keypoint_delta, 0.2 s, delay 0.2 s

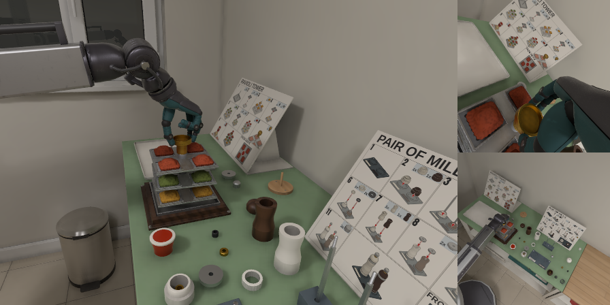R -112 261 685, -1 100 -3, 72 3 69, 46, tips 14 17 121, 24 78 123, 6 77 122, -8 29 71, -16 30 60. Base. Camera 452, 2 40 92, 100 -4 0

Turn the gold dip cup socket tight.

R502500500492500550499499455t503517497i500495499m500490497r500499495l500501497 B500500500
